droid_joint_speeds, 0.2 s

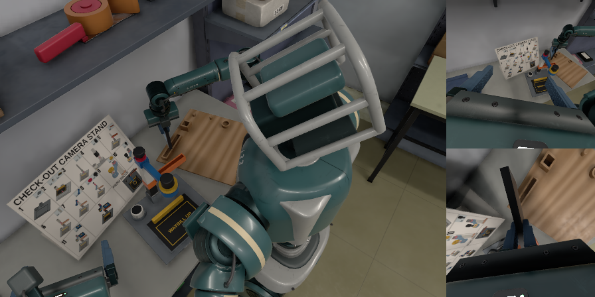R joints 89 15 -97 75 -100 82 88, 551 -59 204, 15 -8 -98, -44 -90 1, 12. L joints 121 127 -55 122 -50 91 -20, 209 432 538, 80 -34 -50, -46 -88 -14, 110. Torso joints 482. Base. Camera -97 400 1039, 39 -49 -78, -79 -62 -1

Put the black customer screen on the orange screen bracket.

[0.09, 0.07, -0.01, 0.21, 0.08, -0.03, -0.59, 0.93, 0.01, 0.01, -0.01, 0.01, 0.00, 0.00, -0.01, 0.00, 0.003, 0.000, 0.000, 0.00]
